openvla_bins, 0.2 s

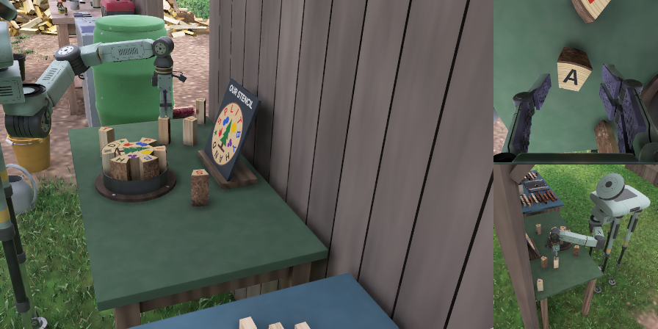R -321 -216 1830, -5 90 44, 23 44 -87, 64. Base. Camera 775, 4 -90 -44

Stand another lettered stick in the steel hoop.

128 136 132 128 128 127 135 128 128 128
